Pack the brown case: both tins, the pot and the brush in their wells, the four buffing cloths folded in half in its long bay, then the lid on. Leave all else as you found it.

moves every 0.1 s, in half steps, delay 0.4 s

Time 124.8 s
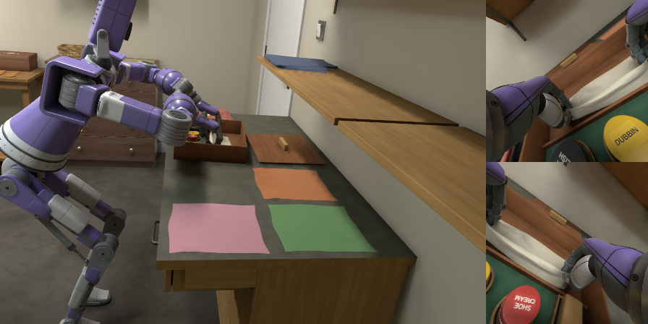C522 R484631622518598500598482505007t515540622i521561625m504562625r488561622e458591544 L481631669517599502402517494007t515460622i521439625m503438624r488436622e396584722

hold
Lt500502500
hold
Rt500500501
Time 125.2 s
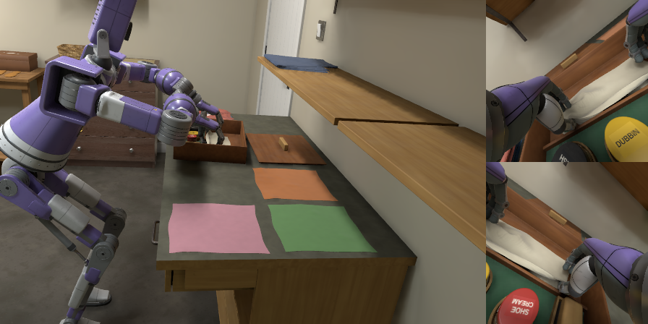C522 R484631622518598501598482505027t516526624i521568625m504568625r488567622e458591544 L481630669517599502402517494026t515473624i521432626m504432626r488432621e396583722

hold
Lt500502500
hold
hold
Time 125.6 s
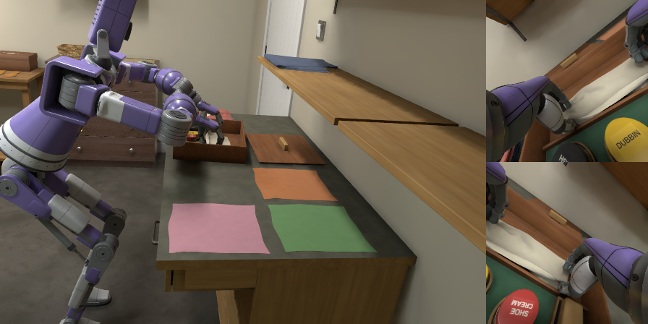C522 R484631622518598501598482506027t515526624i521567625m504568625r488568622e458591544 L481630669517599502402517494026t515473624i521433626m504433625r488432621e396583722

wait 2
Lt500502501
R500498500 L500498500
R498492500 L498494500
R496486499500500502500t500499499i500501500m500501500r500501500 L496488501t500502500i500499500m500499500r500499500
R496480499 L494480501499500502500
R495474497499500504500t500498500i500502500m500502500r500502500e504480499 L494472501499500504500i500498500m500498500r500498500e499482504
R495468497499500504500 L496466501501500504500e502482501
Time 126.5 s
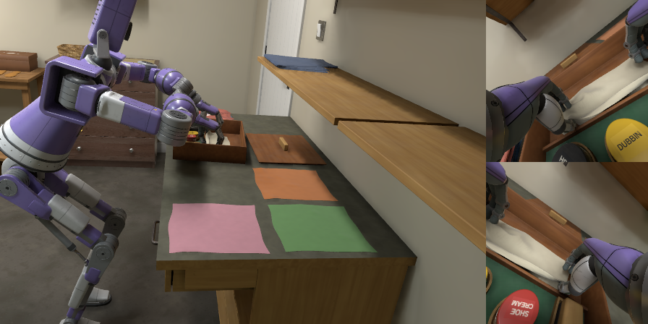C522 R484631622518598501598482506027t515526625i521567625m504568625r488568622e458591544 L481630669517599501402517494027t515474625i521433626m504433625r488432621e396583722

R497462497499500504500t500498500i500503500m500502500r500503500 L498464500501500504500t500501500i500497500m500498500r500497500e504484501
R499464496499500506500i500502500 L500464500499500506500i500498500m500498500
R503462495499500506500t500497500i500503500m500503500r500503500 L501462498499500506500t500503500i500497500m500497500r500497500
R504462493499500506500 L503462495499500506500
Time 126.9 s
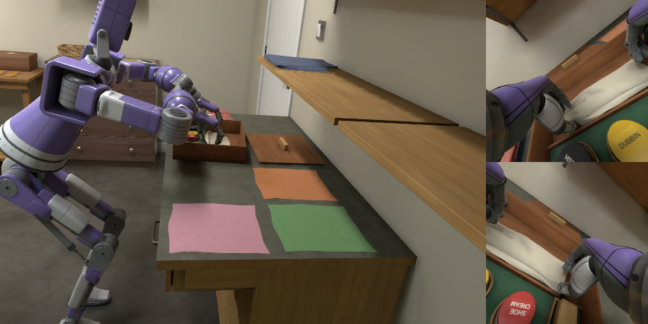C522 R483627621516599501599484506029t515525624i521568625m504569625r488569622e459589544 L480626669515599501401515494029t515476625i521432626m504431625r488431621e395581722

R504464491t500496500i500503500m500504500r500503500 L505464495499500506500t500503500i500498500m500497500r500498500
R506464490501500504500i500503500r500503500 L507464494499500506500t500503500i500497500m500497500r500497500
R508466490499500506500t500497500i500503500m500503500r500503500e502474491 L508464492
R508470492499500506500t501498500m500502500r500503500e502470491 L508470490499500504500t500503500i500497500m500497500r500497500
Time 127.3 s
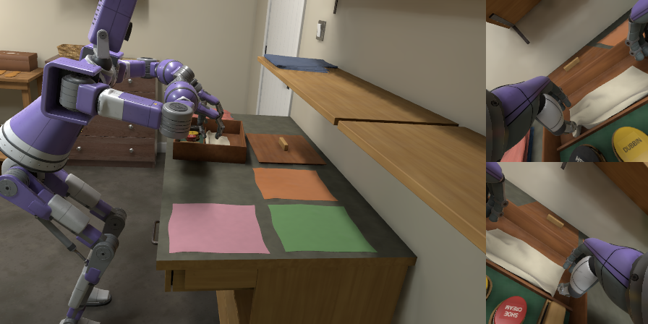C522 R483619621512599500599488506033t515523624i521571625m504571625r488572622e460584544 L479618669512599501401512494033t515477625i521429626m504429625r488428621e397578722

R507476494499500504500t501498500i500502500m500502500e501474496 L507478494i500498500
R507484494e501482494 L507484496501500504500
R505492495500500502500t500499500 L505490497r500499500
R501496498
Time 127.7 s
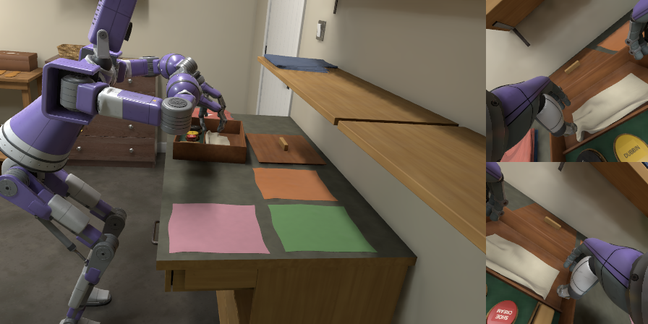C522 R484611619508600500600492506041t514519624i521575625m504575625r488575622e460580543 L481610668508600501400508494040t514481625i521426626m504425625r488425621e401576721

hold
hold
hold
R505506503500500502500t500502500i500499500r500498500 L504506499500500502500t501498500i500501500m500501500r500502500
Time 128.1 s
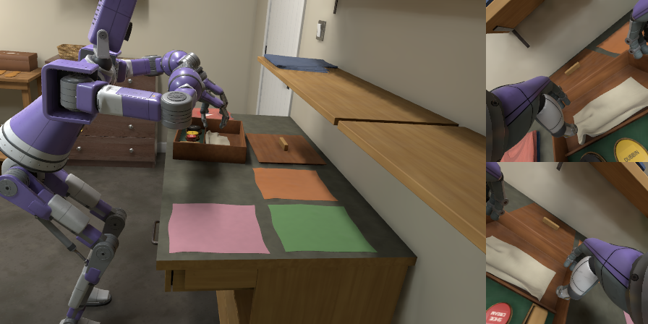C522 R485608617506600500600494506044t515518624i521576625m504577625r488577622e460576541 L482607667505600501400505494044t514482625i521424626m504423625r487423621e404575719

R510512506499500504500t500506500i500497500m500498500r500495500 L508512500499500504500t501497500i500503500m500503500r500503500
R512520509499500506500t500502500i500498500r500498500 L515520501499500506500i500502500m500501500r500505500
R517526512500500508500t500505500i500495500m500495500r500495500 L519526502500500508500t501492498i500505499m500502499r500506500
R520532514500500510500t500504500i500495500m500495500r500495500 L520534499498500511500t500496500i500505500m500505500r500504500
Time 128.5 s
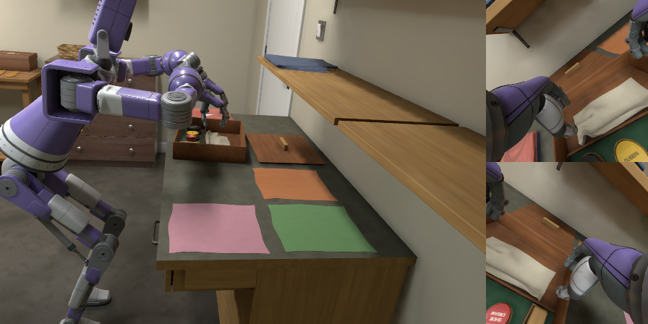C522 R485607617506600500600494506045t515517624i521577625m504577625r488577622e460576541 L482607666505600501400505494044t514483625i521424626m504423625r487423621e404575719

R520536516498500511500i500495500m500493500r500495500 L520538499499500513500t500496500i500505500m500508500r500505500
R520540516498500511500t500504500i500495500r500494500 L521542501500500510500i500504501m500509501r500505500
R520542514500500510500t500504500i500495500m500495500r500495500 L519542502500500510500t500497500i500505500m500505500r500505500e518504490
R517544510500500510500t500504500i500495500m500495500r500494500 L518542500500500510500t500496500i500506500m500505500r500505500e516508490
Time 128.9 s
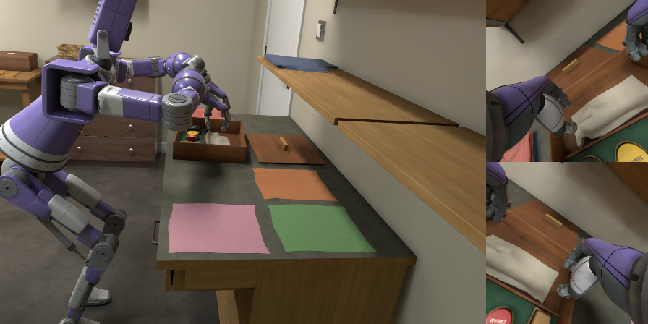C522 R488612619500600500600500506036t515522624i521573625m504573625r488572622e460578543 L485611666500600500400500494035t516477624i521428625m504426625r487429621e407576718

R514542509500500508500t500505500i500495500m500495500r500495500 L516540500500500508500i500507500m500505500r500505500e518512488
R512544507499500506500t500505500i500495500m500495500 L513544501499500506500t500496500i500505500r500504500
R510542506499500506500t500505500 L509542502499500504500t499496500
R505538505t500504499i500497499 L504536501t499496500
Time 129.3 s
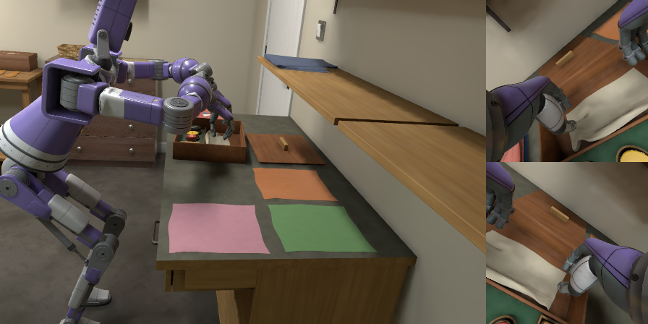C522 R492620623492600499599508506025t515527625i521566625m504567625r488565622e460582547 L489620667491600500401491494025t515474624i521434626m504435626r488434621e412578715

R502532501t500510497i500493498m500496499 L500530500t500499499i500502499m500501499
R500522500t499500500i500499500m500499500 L500522500t501493498i500505498m500503499
R500514498i500502501 L500514500t500499500i500501500m500501500r500502500
L500506500t501493498i500503499m500502499r500507500
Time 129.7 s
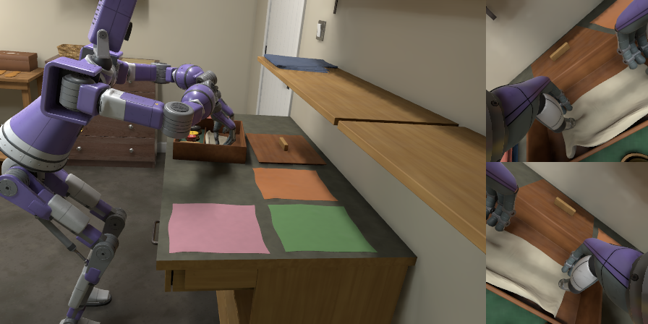C522 R494629624486599499599514506014t516532625i521561625m504561625r488561622e460586549 L491629667486599499401486494015t515470624i521439626m504439626r488439621e414581713

Rm500501500 Lt501488496i499506498m500503498
Lt500502501i500498500m500499500r500498500
hold
Lt499508503
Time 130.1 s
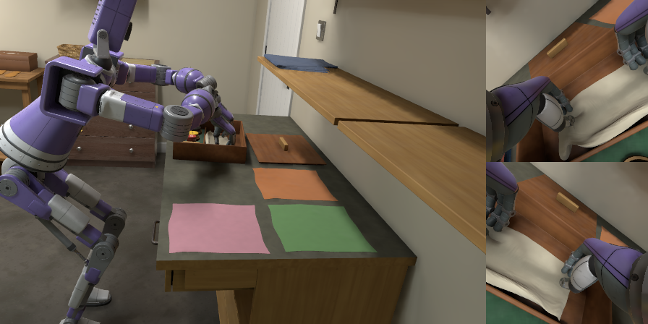C522 R494634624486599499599514506011t515534624i521560625m504560625r488561622e459589549 L491634667486599499401486494009t515466623i521442625m504441625r488440622e414583713

hold
Li500499501
R500504500 L500504500
R500508500 L500508500
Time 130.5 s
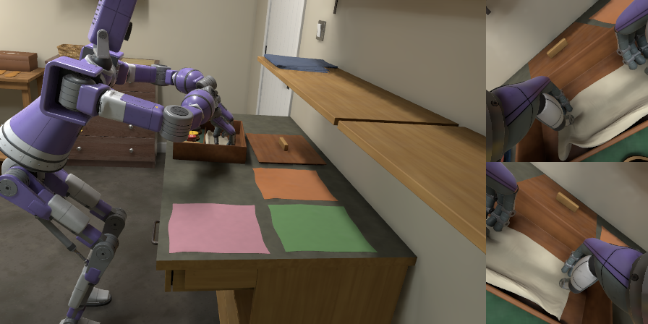C522 R494634624486599499599514506012t515533624i521561626m504560625r488561622e459589549 L491634667486599500401486494007t516464623i521442624m504441625r487441622e414584713

R500510500 L500510500
R500508500 L500508500
R500506500 L500506500
R500504500 L500504500
hold
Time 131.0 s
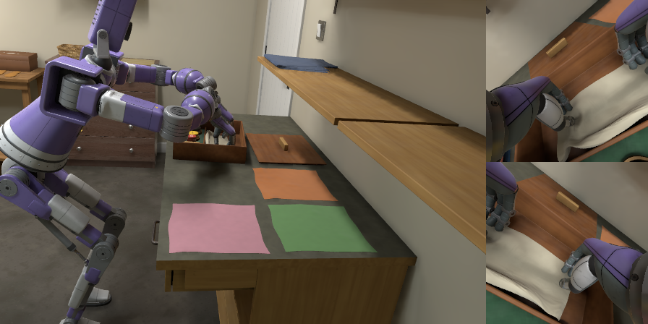C522 R494635624486599499599514506012t515533624i521561626m504560625r488561622e459589549 L491634667486599500401486494012t515467624i521440626m504440625r487439622e414584713

L500504500
hold
Li500499500
L500502500500500502500
